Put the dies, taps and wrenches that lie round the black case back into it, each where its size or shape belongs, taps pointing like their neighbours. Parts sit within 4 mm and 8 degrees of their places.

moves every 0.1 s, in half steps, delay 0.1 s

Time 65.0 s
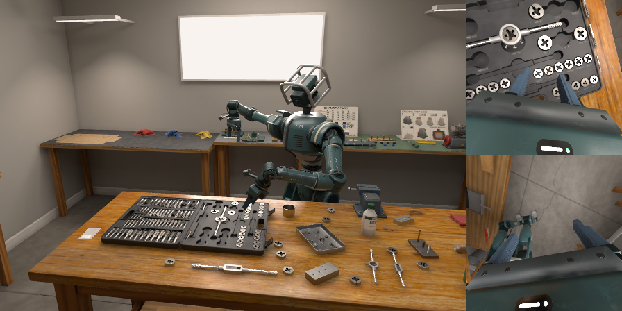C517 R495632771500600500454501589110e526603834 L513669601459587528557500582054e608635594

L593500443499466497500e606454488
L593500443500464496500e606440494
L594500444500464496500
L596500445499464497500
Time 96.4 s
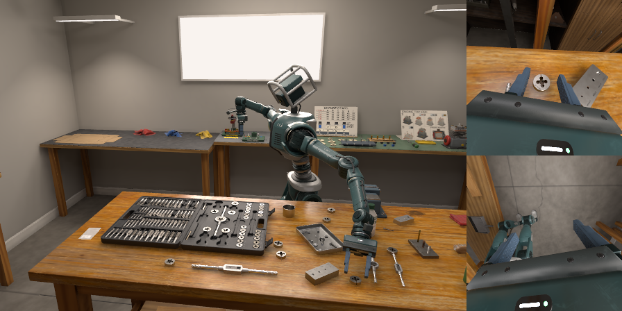C517 R507632812500600500493500600110e560604858 L596681492466556425409500541054e622623603

L502518501
L500516500
L500512500
hold
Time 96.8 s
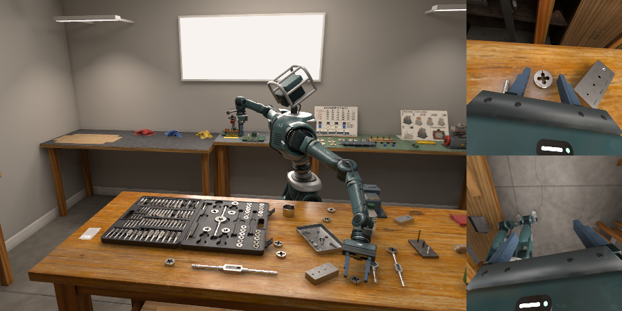C517 R507632812500600500493500600110e560604858 L597685492466556425409500541054e620627604

hold
L500498500500500500475
hold
L500500500
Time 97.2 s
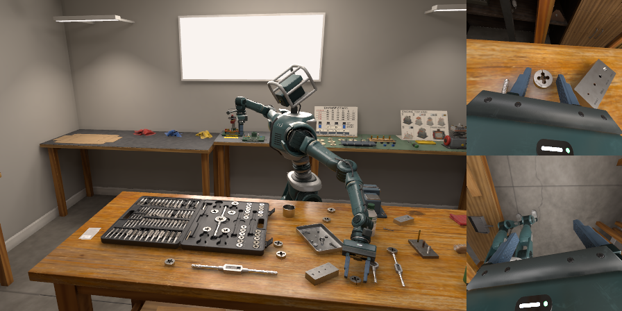C517 R507632812500600500493500600110e560604858 L597685492466556425409500541047e620627604

hold
hold
hold
hold
L500500500500500500490
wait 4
L500486500
L500470500
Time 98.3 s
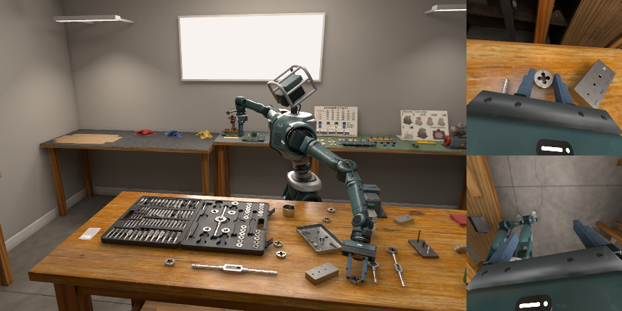C517 R507632812500600500493500600110e560604858 L597685492466556425409500541037e621627604

L500448500500504500500
L496430505500508500500
L480424522500514500500
L460430541500520500500
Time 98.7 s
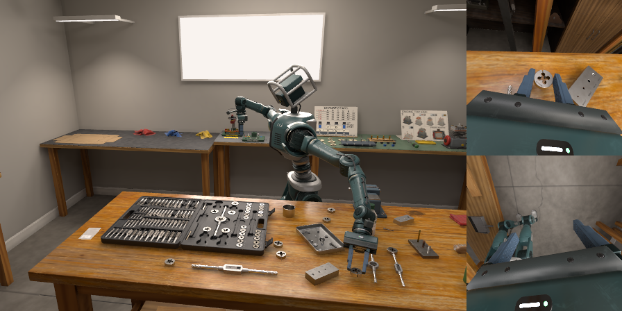C517 R507632812500600500493500600110e560604858 L596675493464557426410500543037e624619604

L438452559499522502500
L424478572499522502500
L419494578499524502500
L418500580500524500500
